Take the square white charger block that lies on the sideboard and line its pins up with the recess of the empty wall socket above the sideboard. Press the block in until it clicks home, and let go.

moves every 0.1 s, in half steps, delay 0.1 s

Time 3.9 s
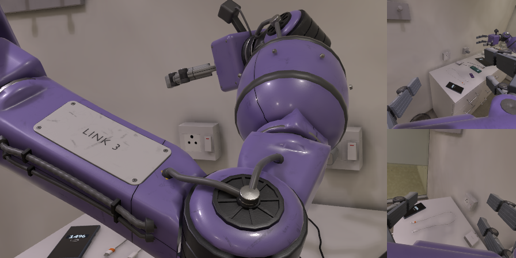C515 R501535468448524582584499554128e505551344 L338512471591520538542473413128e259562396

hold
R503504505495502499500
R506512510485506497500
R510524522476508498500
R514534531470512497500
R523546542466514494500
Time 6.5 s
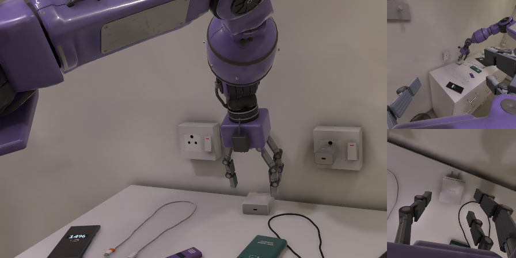C515 R524602512509597524594500465085e513495428 L338512471591520538542473413128e259562396

hold
hold
R500506500
R500514500
R500526500
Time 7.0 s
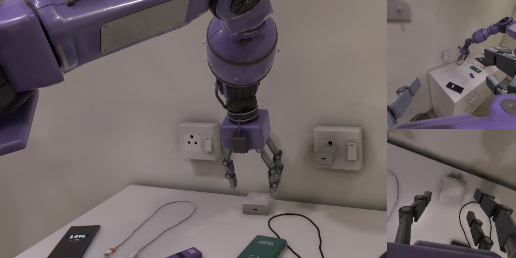C515 R524603512509597524594500466085e513495428 L338512471591520538542473413128e259562396

R501540502500498500500
R502540503
R504536502e472498542
R501526502e475496536
R500512504
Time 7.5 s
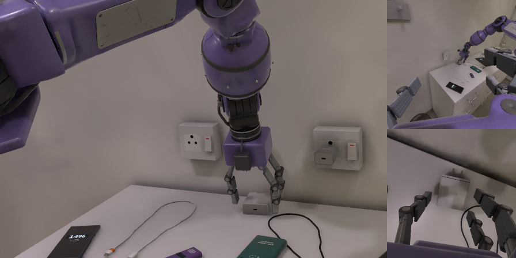C515 R524613513509597524594500466085e506494439 L338512471591520538542473413128e259562396

R500506500
hold
R500502500
R500500500500500500460
R500500500500500500460
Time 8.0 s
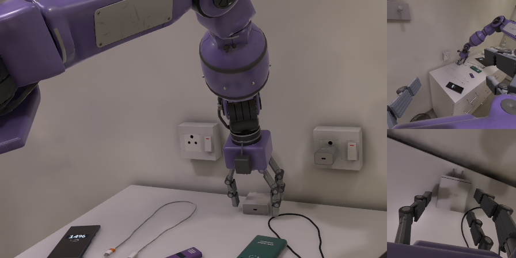C515 R524614513509597524594500466085e505494440 L338512471591520538542473413128e259562396

R500500500500500500460
R500500500500500500460
R500500500500500500460
R498500501500500500490
R498500501500500500490
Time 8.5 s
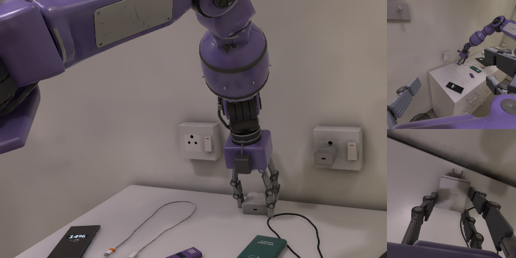C515 R524614513509597524594500466060e505494440 L338512471591520538542473413128e259562396

R500500500501500502490
hold
hold
hold
hold
R500488500
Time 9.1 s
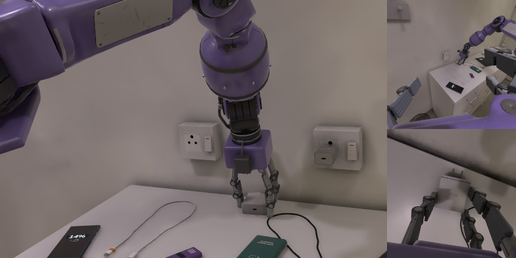C515 R524614513508597524594500466060e505494440 L338512471591520538542473413128e259562396

R496474500
R485456502500502500500
R472442503
R449434504500504500500
R430432507500506500500
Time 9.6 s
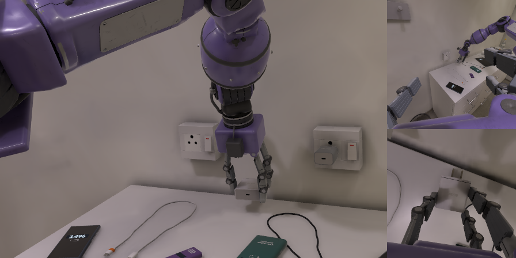C515 R517602513509597524593500464060e513496428 L338512471591519538542473413128e259562396

R417436512499506498500
R409444514499506498500
R403454517500506500500
R404460522498506501500
R411468527498506501500
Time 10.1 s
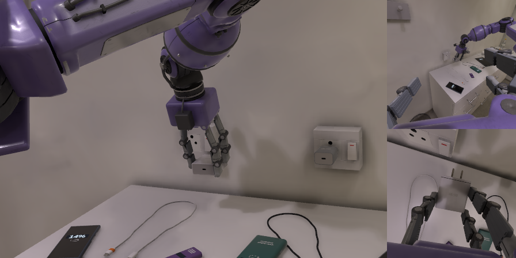C515 R493587518512597523591499459060e511493431 L338512471591520538542473413128e259562396

R423474531500504500500
R444482535501504502500
R466488536502506503500
R486494527
R500496519501502502500
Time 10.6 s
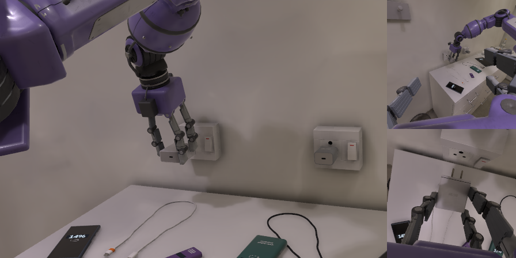C515 R479583527512597523589500454060e499484443 L338512471591520538542473413128e259562396

hold
hold
R502498499502500499500
hold
R500500500
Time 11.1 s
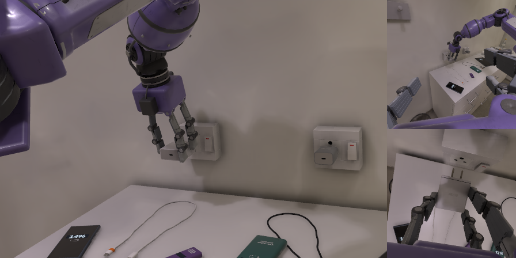C515 R480583528512597523589500454060e499484443 L338512471591520538542473413128e259562396

hold
R504500507
R507500512
R508502514
R509500516
R508500514
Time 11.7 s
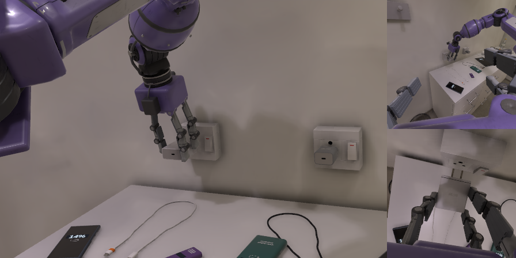C515 R482583530512597523589500454060e497484445 L338512471591520538542473413128e259562396

R506498510
R504498507499500498500
R503500505
R502500503
hold
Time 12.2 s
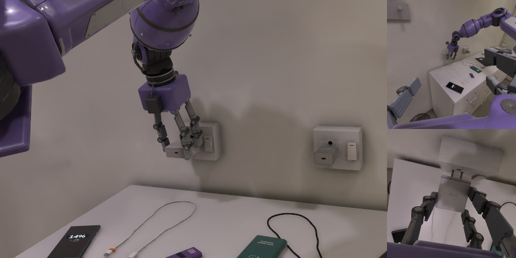C515 R483583533512597522589499454060e495483447 L338512471591520538542473413128e259562396

hold
R504500507
R505500513
R507500517
R509500520
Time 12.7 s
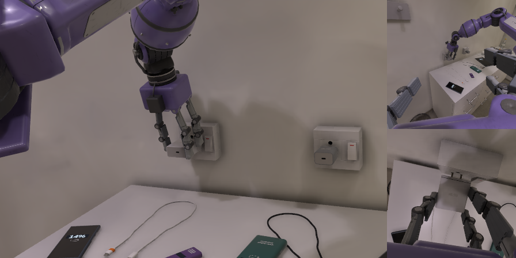C515 R484583534512597522589499454060e494483449 L338512471591519538542473413128e259562396

R509500520504500500500
R510502522e500508504
R511502523505500497500
R510502522
R510502522508498498500
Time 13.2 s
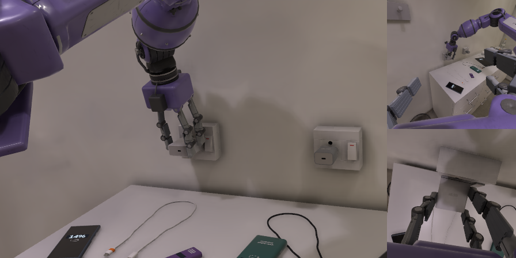C515 R485583536512597522589499454060e493484450 L338512471591519538542473413128e259562396

R511502519
R507502512503500498500
R503500505502500499500
R500500500
R498500497500500500500
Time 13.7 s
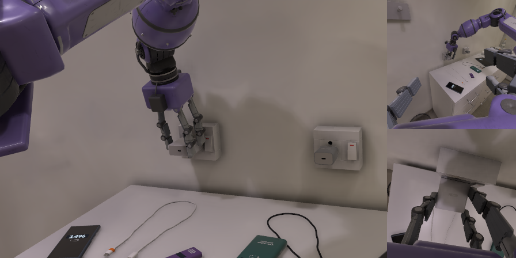C515 R485583536512597523589499454060e494484449 L338512471591520538542473413128e259562396

hold
hold
R498500497500500500524
hold
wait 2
R501500497
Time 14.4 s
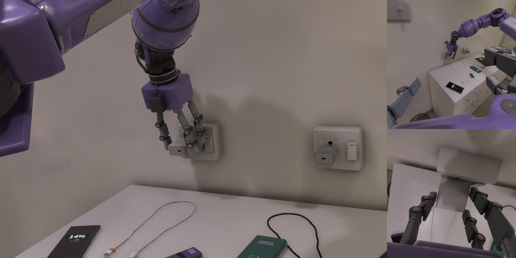C515 R484583536512597523589499454072e494484449 L338512471591520538542473413128e259562396

hold
R500500500
R496492493
R492480486
R487470473
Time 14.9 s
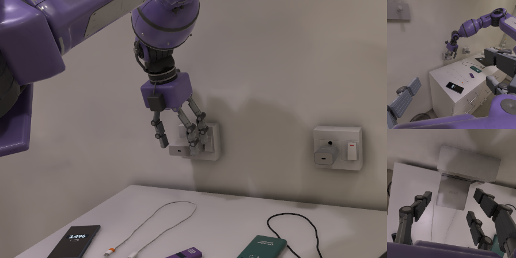C515 R484581534512597523589499454084e495484447 L338512471591520538542473413128e259562396

R479462461
R475458450
R472460445
R475468450
R480476458
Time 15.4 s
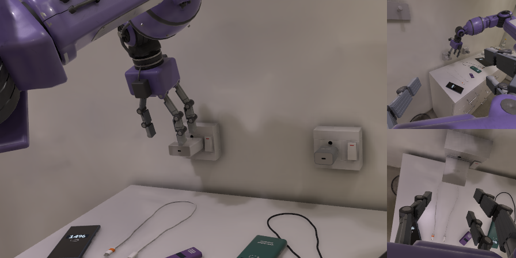C515 R477570521512596523589500454084e506487435 L338512471591519537542473413128e259562396

R485484471
R490492483
R495496491
hold
hold
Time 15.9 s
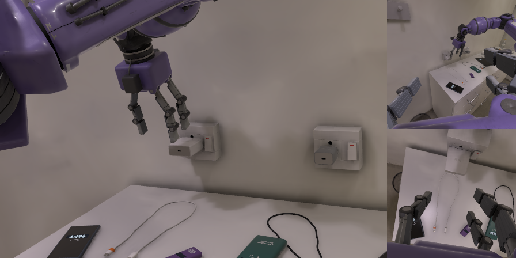C515 R474568516512597523589500454084e509489432 L338512471591519538542473413128e259562396

hold
hold
hold
hold
hold
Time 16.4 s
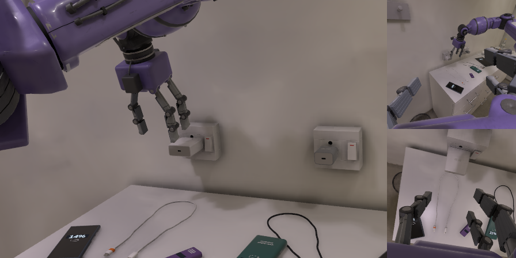C515 R475568516512597523589500454084e509489432 L338512471591520538542473413128e259562396

hold
hold
hold
hold
hold
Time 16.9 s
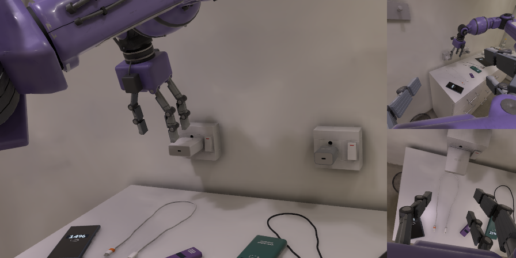C515 R475568517512597523589500454084e509489432 L338512471591520538542473413128e259562396

done
